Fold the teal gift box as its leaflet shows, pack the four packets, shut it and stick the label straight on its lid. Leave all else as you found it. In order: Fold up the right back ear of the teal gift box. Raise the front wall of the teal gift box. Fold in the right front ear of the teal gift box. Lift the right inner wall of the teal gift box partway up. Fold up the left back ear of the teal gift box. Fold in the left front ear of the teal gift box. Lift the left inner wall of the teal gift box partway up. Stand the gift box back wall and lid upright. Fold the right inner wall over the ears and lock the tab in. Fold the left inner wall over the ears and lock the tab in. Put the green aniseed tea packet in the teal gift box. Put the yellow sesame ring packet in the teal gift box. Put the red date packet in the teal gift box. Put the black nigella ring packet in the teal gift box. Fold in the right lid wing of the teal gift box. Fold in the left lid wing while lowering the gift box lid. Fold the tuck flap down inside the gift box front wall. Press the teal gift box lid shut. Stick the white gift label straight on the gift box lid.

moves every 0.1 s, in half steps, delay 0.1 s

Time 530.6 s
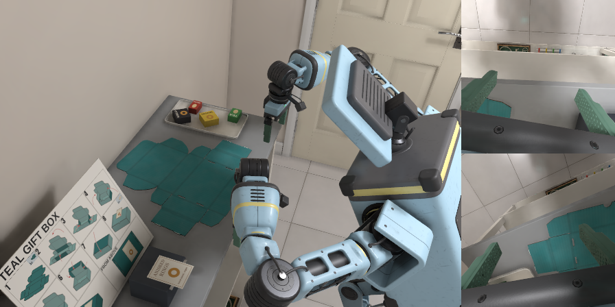C540 R551740568500600499453499412110e615696610 L527752471499600500452500412110e535711395

hold
B504501500
B514505501
B527511503
B540516505
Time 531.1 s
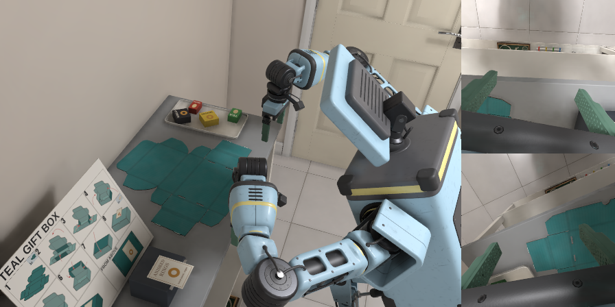C540 R547739568499600499453499412110e612696611 L524752471499600500452500412110e532711395

B549519505
B553520505
B554521505
B551520506
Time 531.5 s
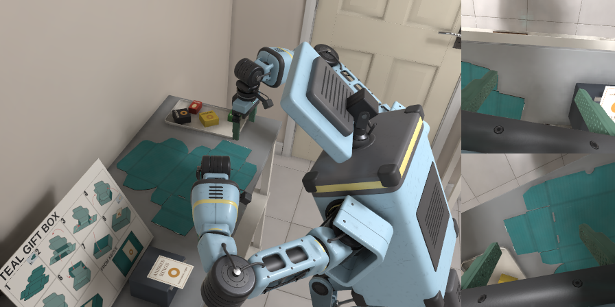C540 R522740570500600499454499411110e589696613 L500752472499600500454500411110e512711396

B545517505
B535513504
B523509502
B509504501
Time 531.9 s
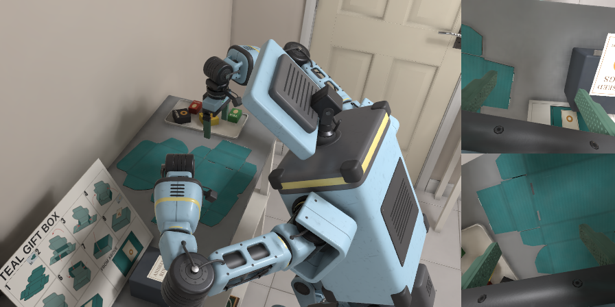C540 R500740571500600499455500410110e565696615 L480753473500600500455500411110e492711397

hold
hold
hold
hold
